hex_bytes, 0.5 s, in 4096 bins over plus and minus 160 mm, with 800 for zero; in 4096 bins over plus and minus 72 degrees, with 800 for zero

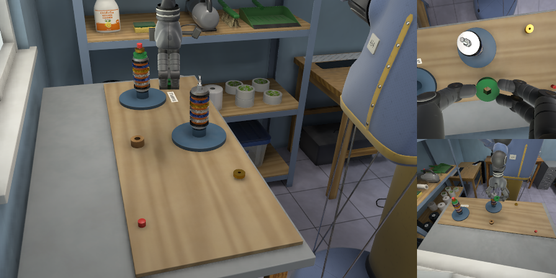R -97 456 1061, -1 100 -1, 9 -1 -100, 36, tips 0 -30 158, 15 29 160, -15 29 160. Base. Camera 668, 1 51 86, 100 -2 0

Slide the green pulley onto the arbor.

BD66106CD8097FA6E0DB9800800800800800800800800800800800800
